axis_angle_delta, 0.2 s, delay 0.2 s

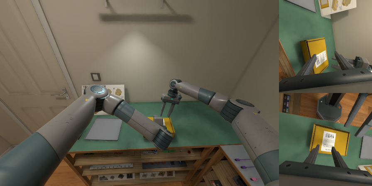R 688 -218 144, -19 22 -96, 4 98 21, 53. L 591 -119 168, 82 -6 -57, 57 -4 82, 80. Base. Camera 147 -3 681, 85 -2 -52, -2 -100 0

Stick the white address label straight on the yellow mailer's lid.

right position: -1.6 -5.7 3.7; rotation: 0.35 0.94 -0.02 0.4; gripper: 8.0
left position: -0.5 3.0 1.8; rotation: 0.56 0.48 0.67 0.4
base: 0.0 0.0 0.0
